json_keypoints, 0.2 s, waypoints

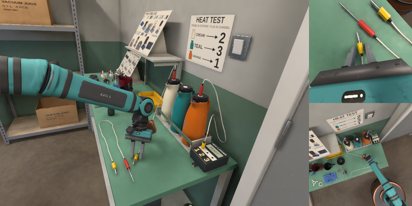R 690 -208 15, -30 -16 -94, -48 88 0, 29. Camera 284 -610 552, 71 56 -43, 64 -77 5
{"arm": {"points": [726.4, -188.2, 128.2, 702.1, -228.9, 15.3, 678.7, -186.3, 15.4]}}

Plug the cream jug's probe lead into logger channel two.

{"arm": {"points": [726.4, -187.9, 127.7, 695.4, -216.1, 14.8, 685.8, -198.6, 14.9]}}
